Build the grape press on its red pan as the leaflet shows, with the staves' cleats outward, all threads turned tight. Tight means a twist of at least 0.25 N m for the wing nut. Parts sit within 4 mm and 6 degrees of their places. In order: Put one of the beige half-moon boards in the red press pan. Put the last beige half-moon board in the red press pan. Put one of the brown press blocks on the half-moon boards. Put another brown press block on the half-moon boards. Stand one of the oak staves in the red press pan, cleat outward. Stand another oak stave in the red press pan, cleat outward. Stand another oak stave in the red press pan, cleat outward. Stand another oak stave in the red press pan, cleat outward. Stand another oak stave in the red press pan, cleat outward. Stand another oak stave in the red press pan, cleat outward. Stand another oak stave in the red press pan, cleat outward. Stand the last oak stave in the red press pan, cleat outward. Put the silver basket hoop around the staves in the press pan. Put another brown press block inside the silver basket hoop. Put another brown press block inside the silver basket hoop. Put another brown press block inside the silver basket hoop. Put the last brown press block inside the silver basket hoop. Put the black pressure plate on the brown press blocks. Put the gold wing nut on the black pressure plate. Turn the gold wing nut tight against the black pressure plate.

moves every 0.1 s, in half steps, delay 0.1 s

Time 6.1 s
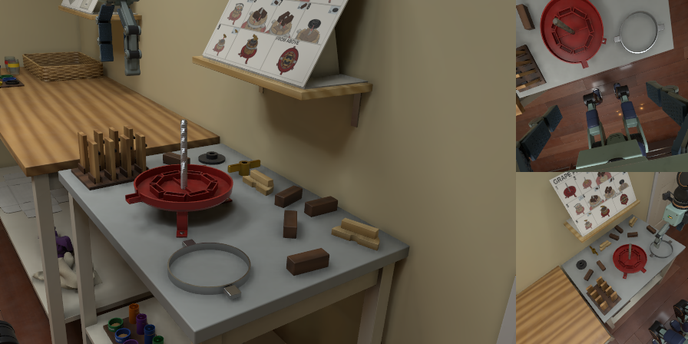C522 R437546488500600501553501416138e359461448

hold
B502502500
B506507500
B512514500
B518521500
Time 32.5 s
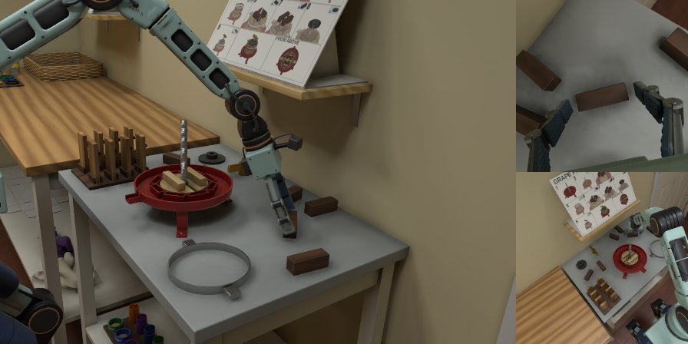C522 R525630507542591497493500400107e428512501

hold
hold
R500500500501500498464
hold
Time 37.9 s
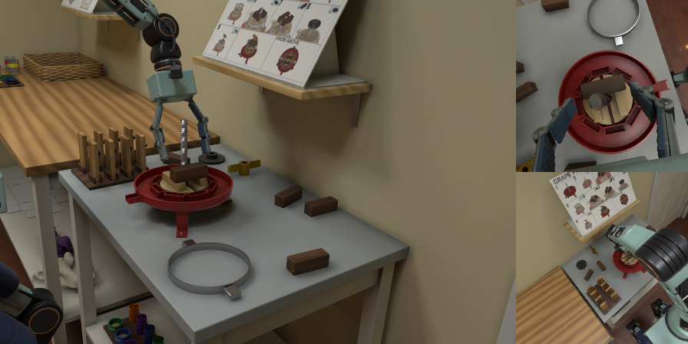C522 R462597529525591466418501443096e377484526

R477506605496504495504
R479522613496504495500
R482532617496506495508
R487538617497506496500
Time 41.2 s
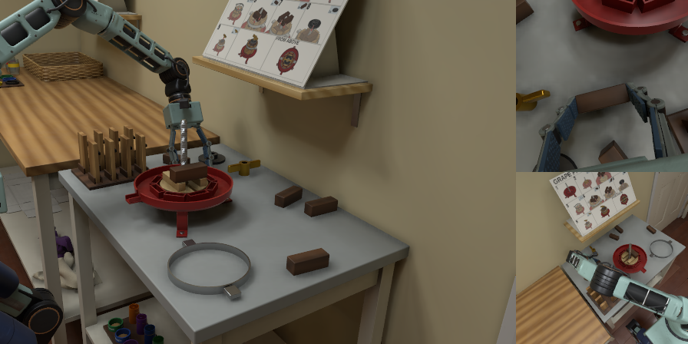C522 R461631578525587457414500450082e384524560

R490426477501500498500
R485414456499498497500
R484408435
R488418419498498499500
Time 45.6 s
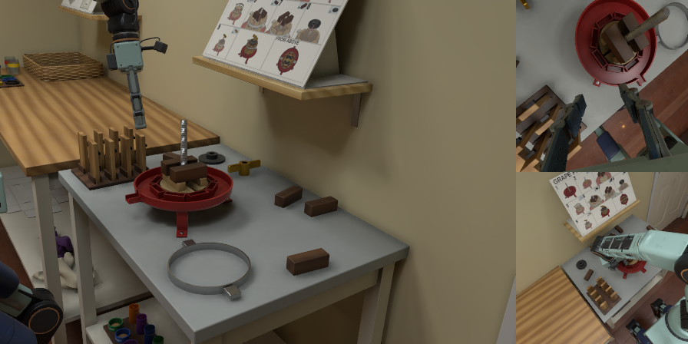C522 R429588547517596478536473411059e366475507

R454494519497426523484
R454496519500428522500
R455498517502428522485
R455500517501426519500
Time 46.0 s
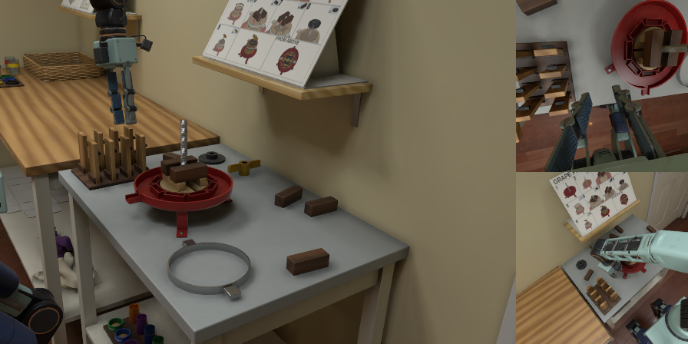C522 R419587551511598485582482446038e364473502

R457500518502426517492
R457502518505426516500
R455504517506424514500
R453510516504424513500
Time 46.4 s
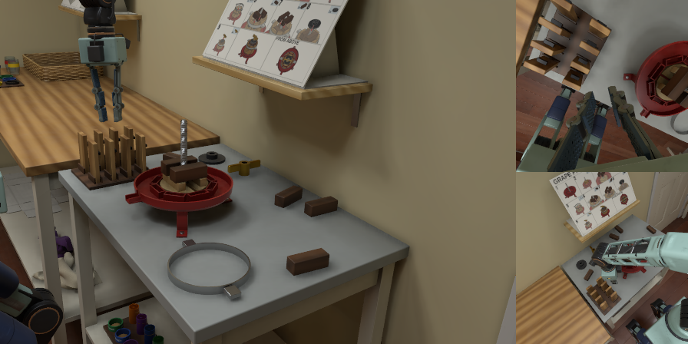C522 R409587555506600492600494499026e362472498

R457514518505426512500
R463522515506436510500
R468528513507446508500
R480536508504466505500
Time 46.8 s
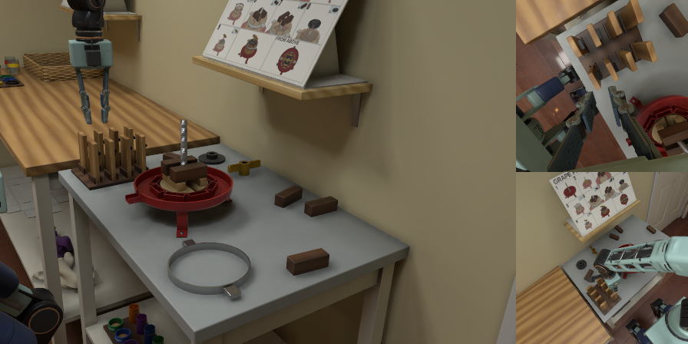C522 R401590558502600498589499545026e361472497

R491536504504484502500
R497522501
hold
hold
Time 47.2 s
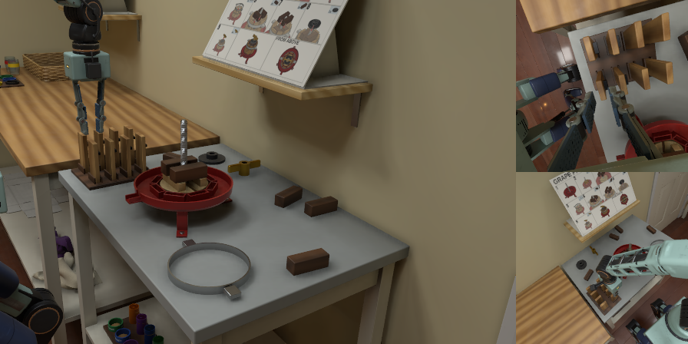C522 R398597559500600501580500560026e363473500

R500500500
R500504500
R498520499
R496538498
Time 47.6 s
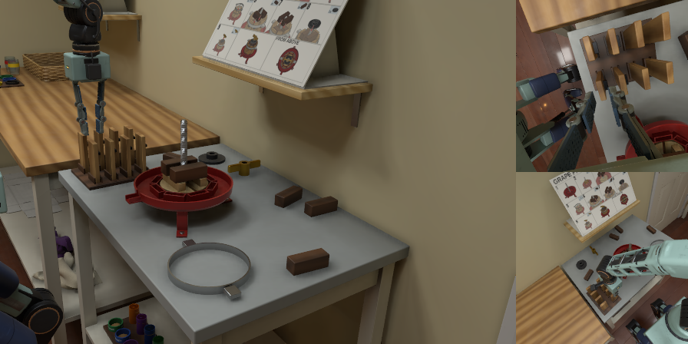C522 R398599559500600501581500559026e363473501

R499546497
R501542498
R498530499
R498518499
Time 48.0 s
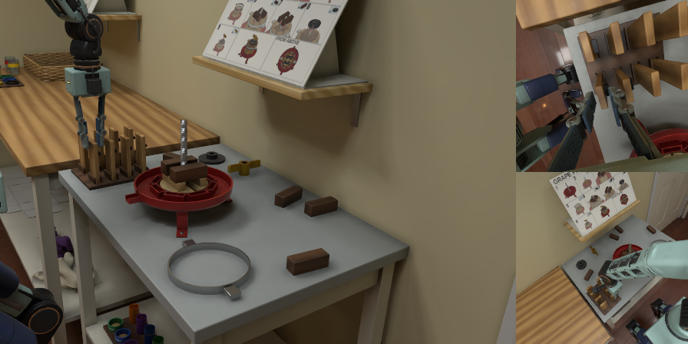C522 R398608559499600500581500559026e366474507

hold
R500502500
R500500500500498500474
hold
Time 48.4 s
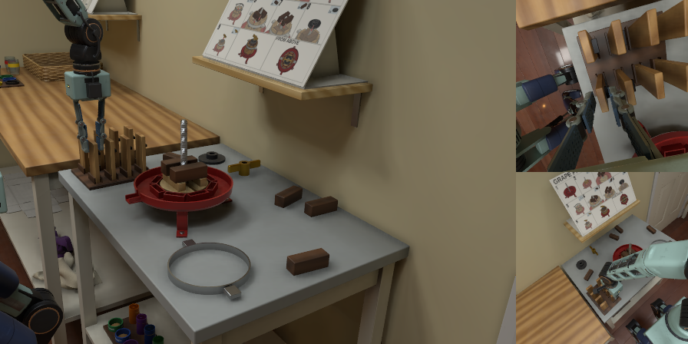C522 R398609559500600501580500560024e366475507

hold
hold
hold
hold
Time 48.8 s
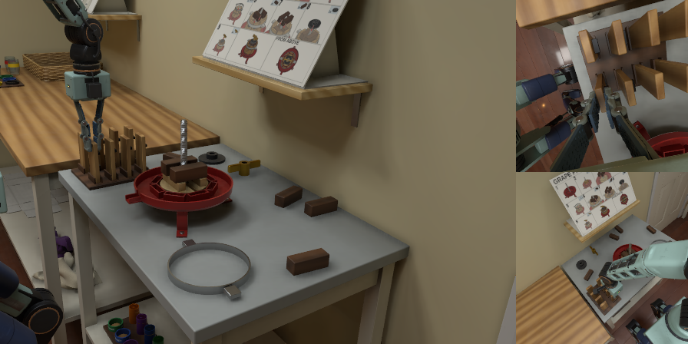C522 R398609559500600501580500560011e366475507

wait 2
R500480500
R501462498500502500500
R508452493500506500500
R517448484498510499500
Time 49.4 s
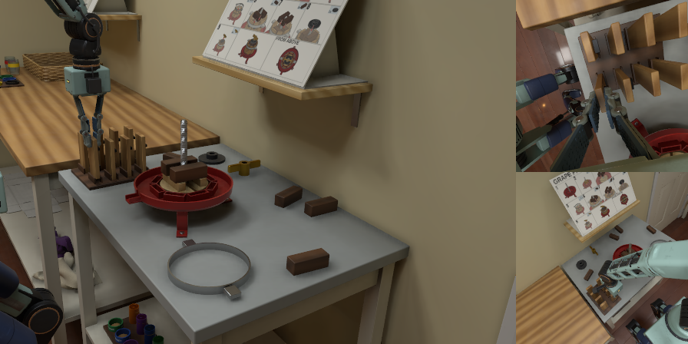C522 R398603558500600501581500559011e364473502

R533442467496520500500
R546444454496530500500
R558448445494536499500
R563454440494540499500
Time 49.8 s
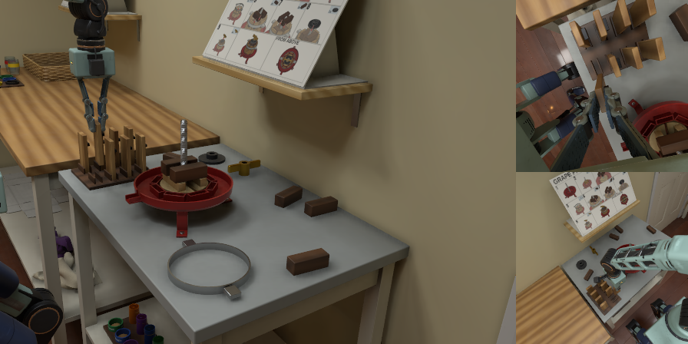C522 R405592552500600499588501547011e362472495

R564460441495542497500
R567464440495542497500
R568470443495542497500
R571472442494542495500
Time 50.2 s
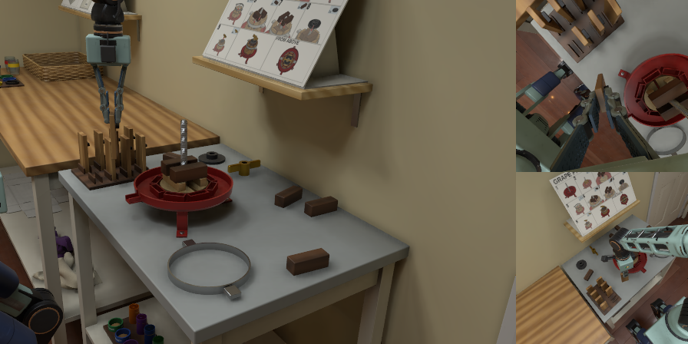C522 R421582537500600496599501513011e362471490

R572474443496544495500
R573474446498544495500
R574478448498544495500
R576482449498546495500
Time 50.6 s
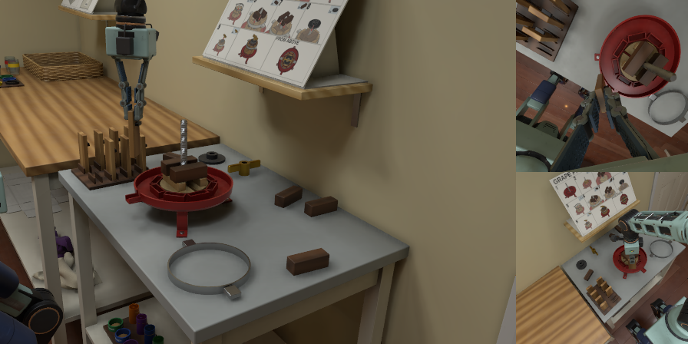C522 R437576525501600493598498480011e366472492

R577486452498546495500
R579490456501546494500
R579496460503546495500e544514532
R579506465505548496500e550520535
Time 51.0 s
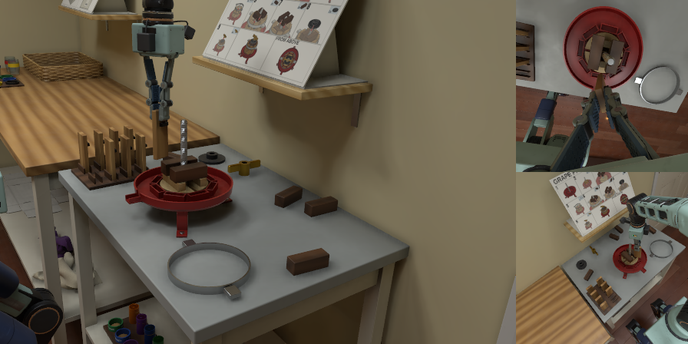C522 R452574516501600493587496451011e373473496

R571520476506544497500e553522532
R560534484508538497500
R546548494509530500500
R529560504508522502500
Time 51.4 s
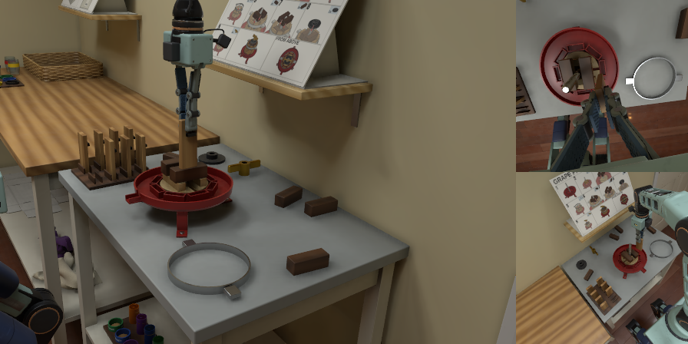C522 R469579510500600498563499423011e388480505

R515556506504512500500
R505542503503504499500
R499522502
hold
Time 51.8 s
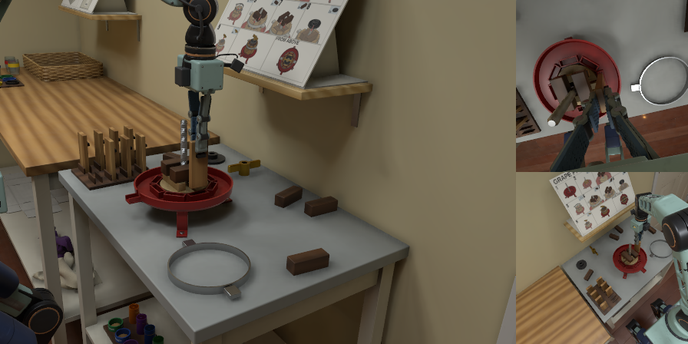C522 R472590511499600502557502418011e393483507

hold
R500500500
hold
R500504500498500499500
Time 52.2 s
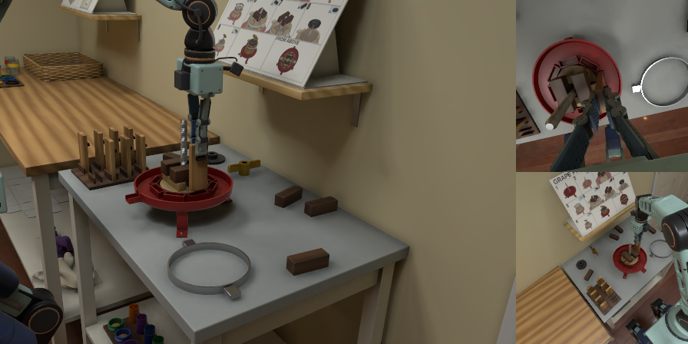C522 R472590511499600502557502418011e393483507

R497508501
R497510501
R500510500
R500516500
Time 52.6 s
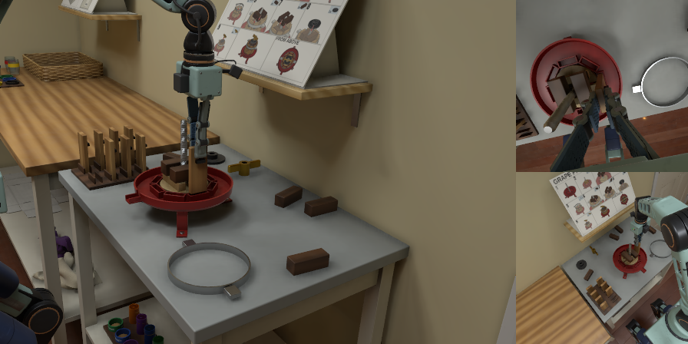C522 R472592511500600501557501418011e394483507

R500526500
R500522500
R500512500
R500504500
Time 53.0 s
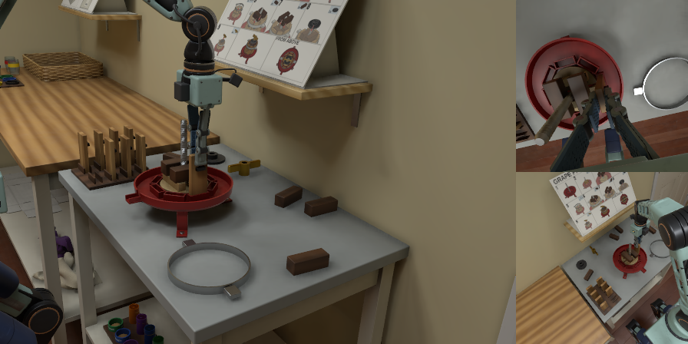C522 R472596511500600501557501418011e395484508

hold
hold
R500504500500498500515
hold
R500504500500500500500
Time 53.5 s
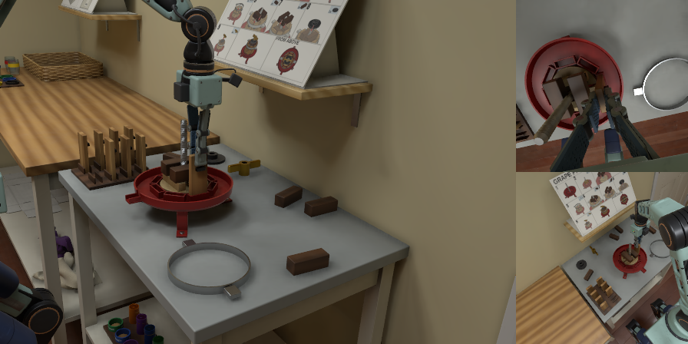C522 R472597511500600501558501418018e395484508

hold
hold
hold
R500488500
R500468500
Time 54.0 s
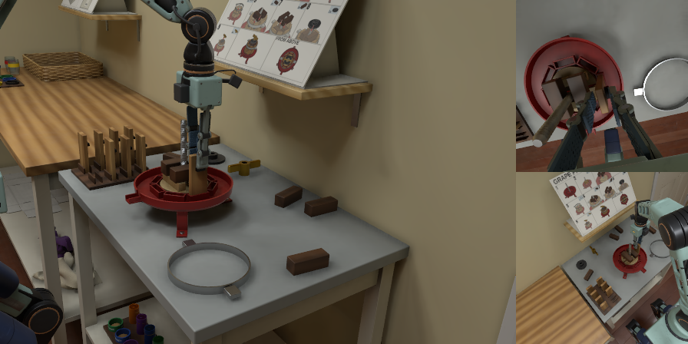C522 R472597511500600501557501418026e395484508

R496450500500498500500
R489444499498494499500
R475446500498484499500
R453452503496470500500
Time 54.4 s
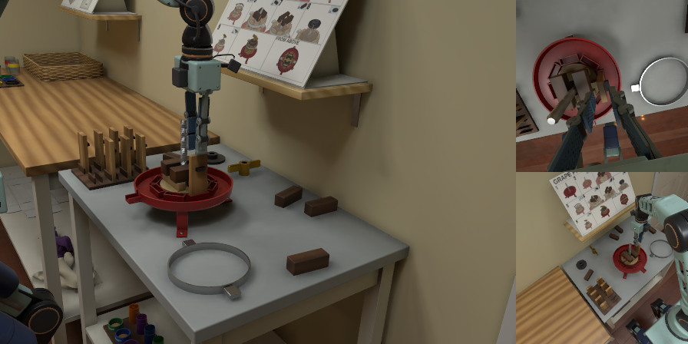C522 R470586511501600501560500420026e388480504

R435460516494458499500
R426470534494452499500
R423482548493450501500
R426490556493450501500
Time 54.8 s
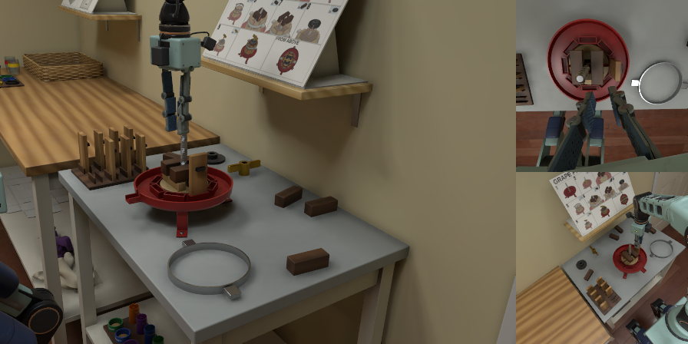C522 R456578516503600497583496444026e374474497

R427496561495450502500
R426500568495450502500
R430504570495452502500
R432506570495454502500
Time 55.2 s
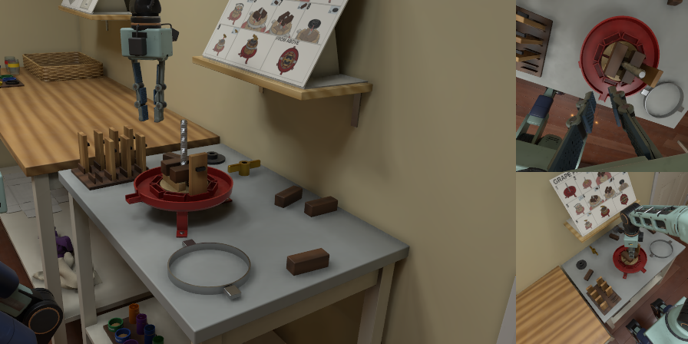C522 R439577530505600493598494479026e366472494

R434508571495454502500
R434512571494454503500
R434516574494454503500
R436520575495456502500
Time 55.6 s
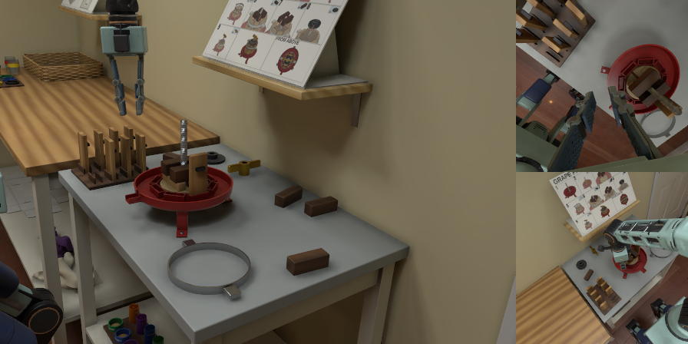C522 R424579546507599490599495515026e364472497

R436524575495456502500
R437530573494456503500
R444540564494460503500
R456548549495468502500
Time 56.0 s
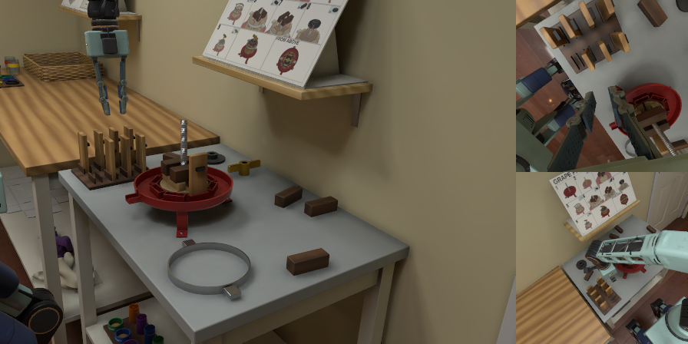C522 R412584560509599488590497544026e364473503

R473548531496478503500
R488546514499488502500e503510533
R498534504
R498516499
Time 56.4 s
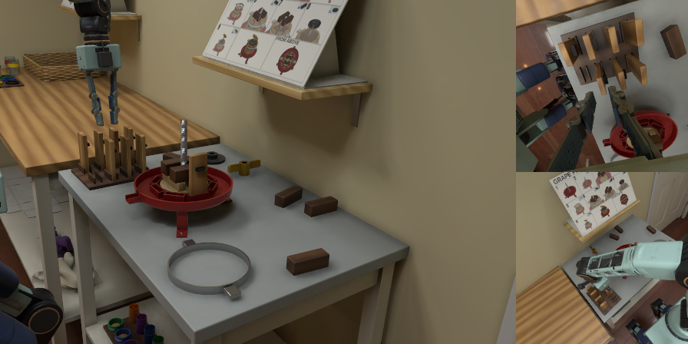C522 R405596567510598486580500559026e366476513

R501502498502500501500
hold
hold
R504520497
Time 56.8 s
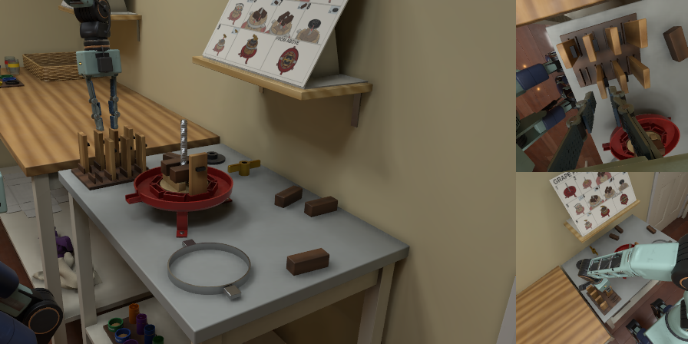C522 R405597567510599487580500560026e366476513

R505540496
R505548494501500498500
R505544494
R505530496
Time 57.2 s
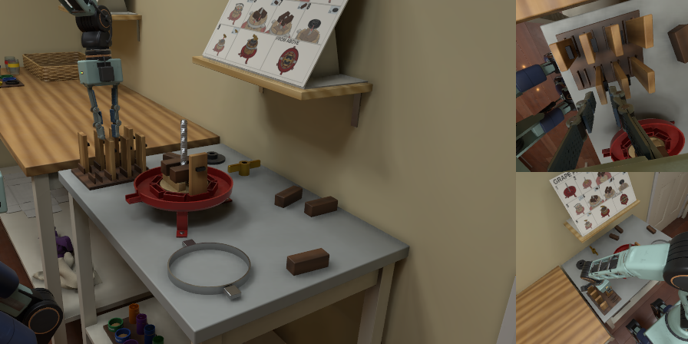C522 R406605566510599487580499559026e368478518

R501516498
hold
R500502500
hold
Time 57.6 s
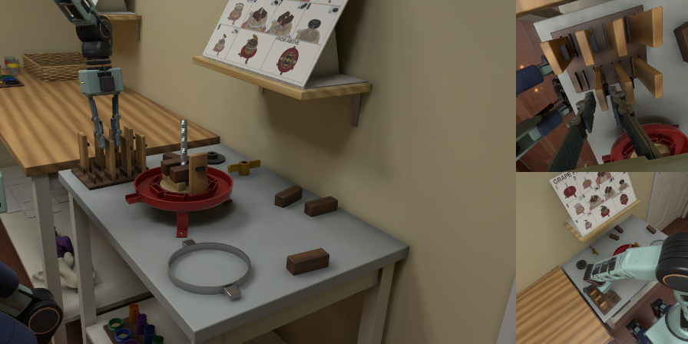C522 R406609566511599487580499559026e369479519

R500500500500500500474
hold
hold
hold
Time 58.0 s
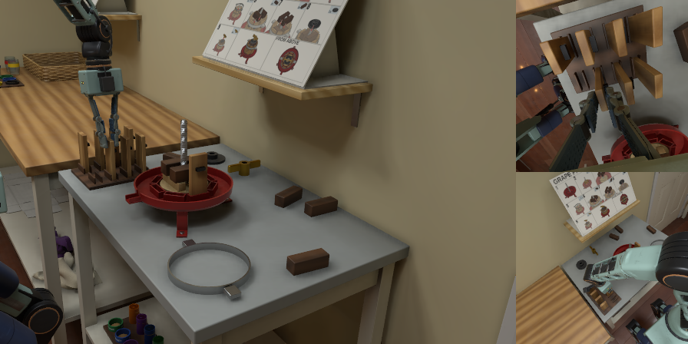C522 R406609566511599487580499559011e369479519

hold
hold
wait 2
R500478500
R504458497
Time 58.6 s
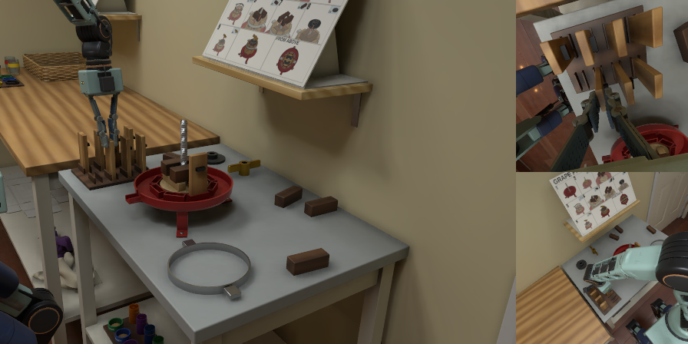C522 R406608566511599487580499559011e368478517

R511444488499502502500
R522442475499504502500
R547440461499508502500
R570442455500514500500
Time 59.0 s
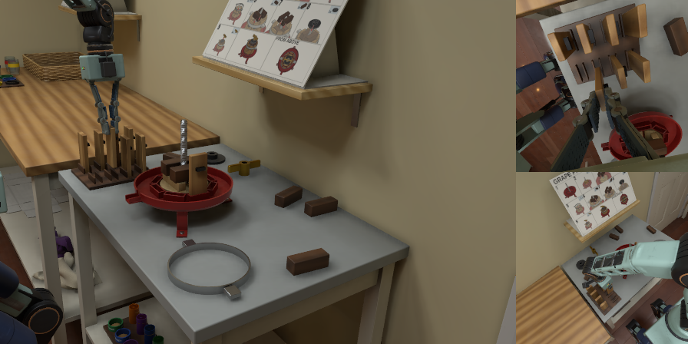C522 R410596562510599487582500558011e367475509

R592450462504520497500
R602462472507524495500
R610470478507526495500
R611474481510528494500
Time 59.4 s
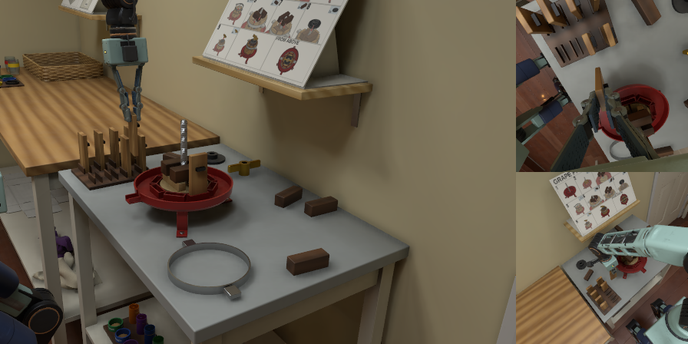C522 R431585555509599490590496544011e371475507

R614476480511530492500
R610480478510530494500
R609484469506532497500
R604488457504532497500
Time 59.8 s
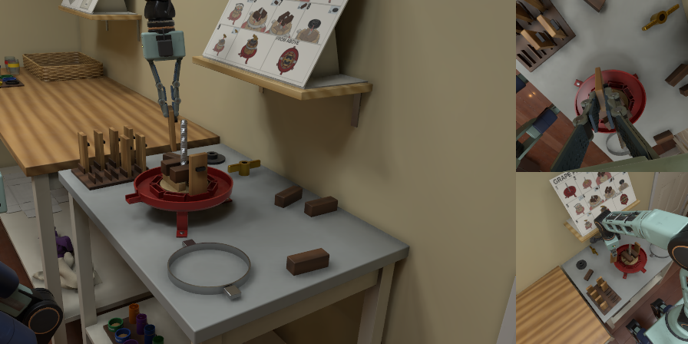C522 R453581551510599494597491525011e378478509

R594492441500532500500e547526518
R582496425495532502500
R561506421491528504500
R545516422490528506500
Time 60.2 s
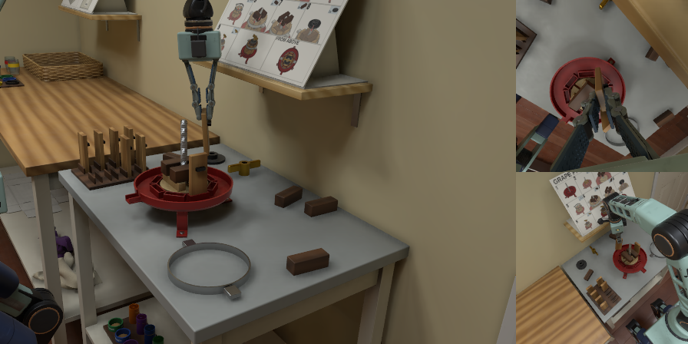C522 R476579536507599490600493498011e393485513

R522528435491522509500
R503538452492516511500
R493540474495508506500
R494538490496502503500
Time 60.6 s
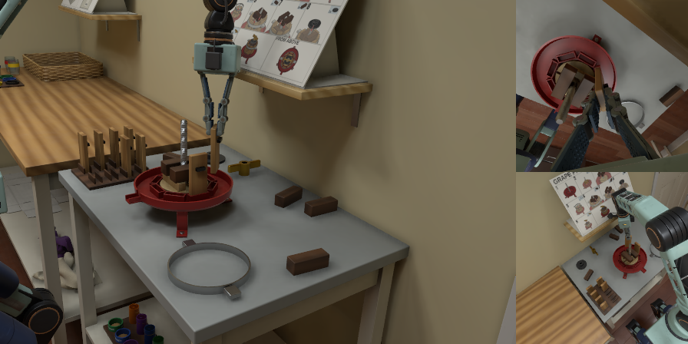C522 R480586523497599484599500483011e400490514

R496522498
R500508500500500500500
hold
hold
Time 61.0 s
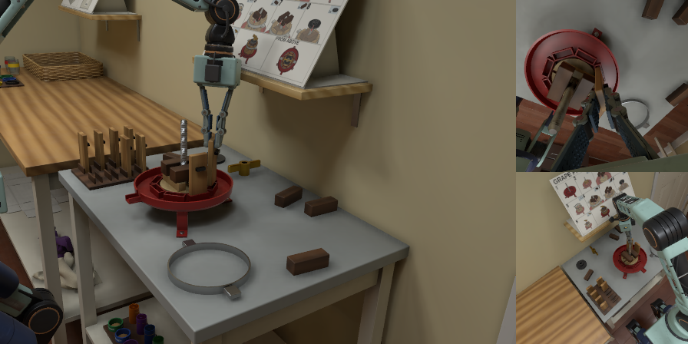C522 R479590523497599483598500483011e401491515

R500504500
R500508500
R500510500
R500510500501500498500
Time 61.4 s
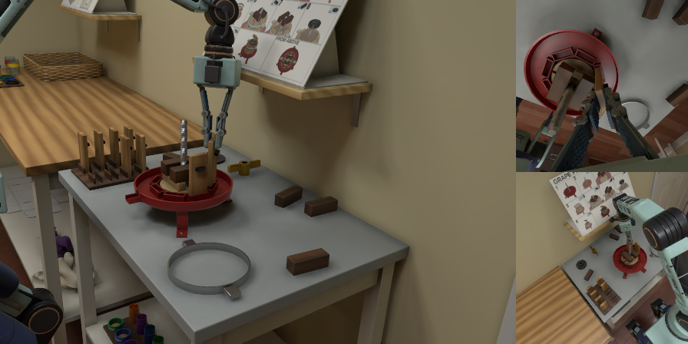C522 R479591522497599483598500483011e401491515

R500518500
R499524502
R500520500
R500512500
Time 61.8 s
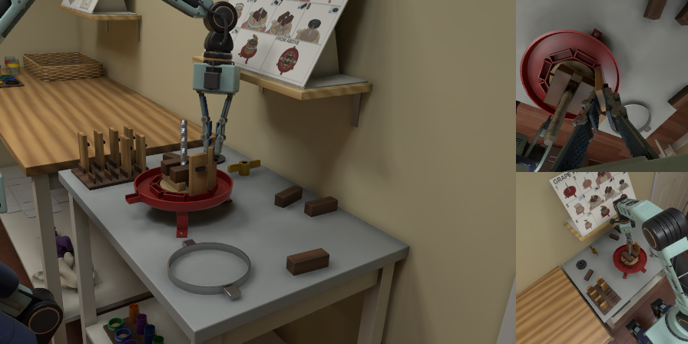C522 R479596523498599483598499483011e402492516

hold
hold
R500504500499500502515
hold
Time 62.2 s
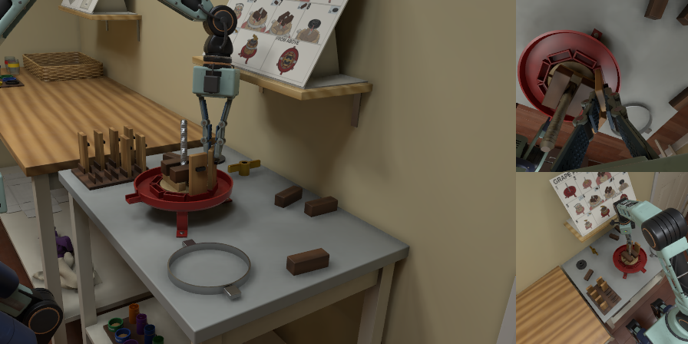C522 R479596523498599483598499483011e402492516

hold
hold
R499488502
R502470505
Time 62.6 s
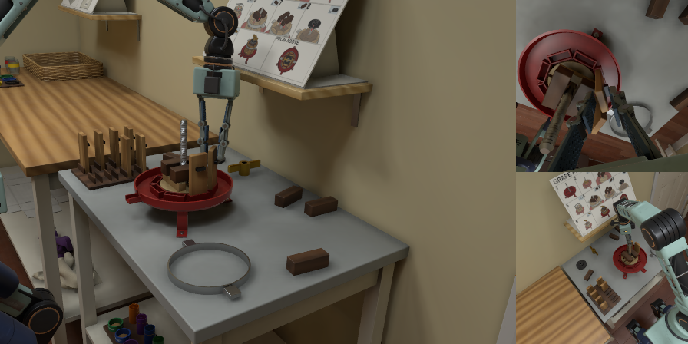C522 R479596523497599483598500483026e402492516

R501454512
R497446519502496501500
R485448533504490505500
R470460550505484507500
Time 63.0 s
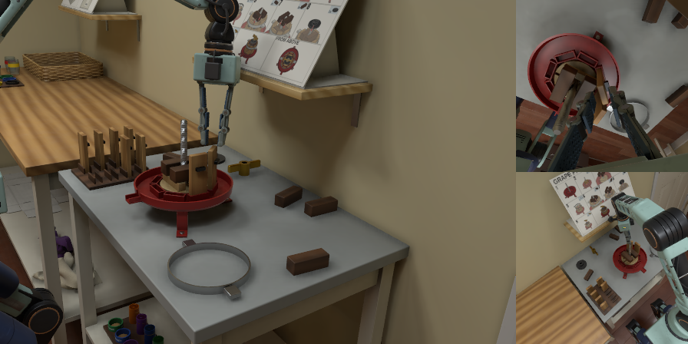C522 R478586526497599484599500485026e400489515

R451470565510476507500
R435480570512470506500
R421488565514468507500
R415496564514468507500e452472489
